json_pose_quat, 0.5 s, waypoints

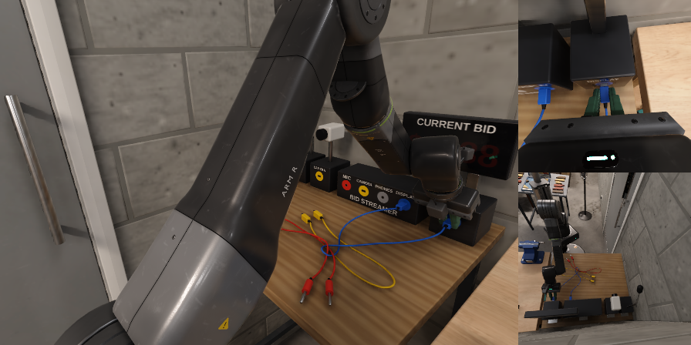R 601 -430 59, 44 -36 -82, -63 -77 0, 16. Base. Camera -73 -157 420, 91 23 -35, 23 -97 -5
{"arm": {"position": [0.601, -0.430, 0.059], "rotation": [0.099, 0.898, -0.321, 0.283], "gripper": 0.016}, "base": [0.000, 0.000, 0.000]}

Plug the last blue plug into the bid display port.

{"arm": {"position": [0.611, -0.438, 0.060], "rotation": [0.103, 0.897, -0.320, 0.287], "gripper": 0.009}}
